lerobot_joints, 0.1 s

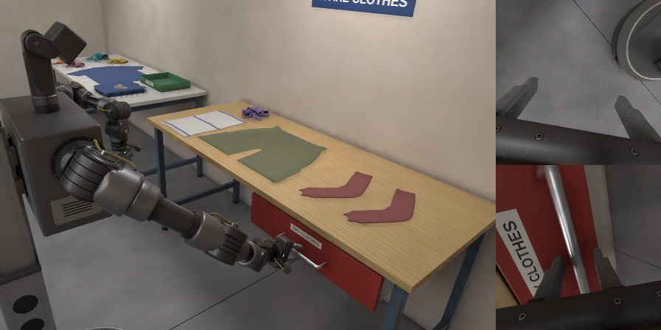R joints 53 27 -103 51 20 -26 3, 748 -305 49, 90 1 -43, -43 -1 -90, 40. L joints 76 68 -92 129 -82 -14 93, 357 402 188, 0 0 -100, -84 -55 0, 110. Torso joints 734. Base. Camera -121 -1073 968, 56 70 -44, 79 -61 4
{"right_j1.pos": 52.6, "right_j2.pos": 27.0, "right_j3.pos": -103.3, "right_j4.pos": 51.4, "right_j5.pos": 19.5, "right_j6.pos": -25.9, "right_j7.pos": 3.1, "right_grip.pos": 36, "left_j1.pos": 75.8, "left_j2.pos": 67.6, "left_j3.pos": -91.7, "left_j4.pos": 128.5, "left_j5.pos": -81.7, "left_j6.pos": -13.6, "left_j7.pos": 93.1, "left_grip.pos": 100, "t1.pos": 733.7, "forward.pos": 0.0, "left.pos": 0.0, "turn_left.pos": 0.0}

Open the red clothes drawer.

{"right_j1.pos": 52.5, "right_j2.pos": 25.9, "right_j3.pos": -103.0, "right_j4.pos": 49.1, "right_j5.pos": 19.0, "right_j6.pos": -24.8, "right_j7.pos": 3.6, "right_grip.pos": 36, "left_j1.pos": 75.8, "left_j2.pos": 67.6, "left_j3.pos": -91.7, "left_j4.pos": 128.5, "left_j5.pos": -81.6, "left_j6.pos": -13.6, "left_j7.pos": 93.1, "left_grip.pos": 100, "t1.pos": 733.7, "forward.pos": -0.1, "left.pos": 0.0, "turn_left.pos": 0.0}
